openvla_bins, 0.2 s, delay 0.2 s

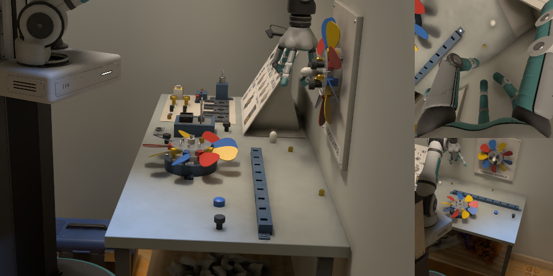R 246 -163 1823, -4 95 31, 100 6 -6, 40, tips 0 -28 146, 113 -37 129, 16 23 146, -16 22 146, -113 -36 129. Camera 614, 3 -95 -31

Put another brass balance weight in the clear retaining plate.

127 158 138 128 128 128 64 128 128 128 128 128 128 128 128 128 128 128 128 128 128 128
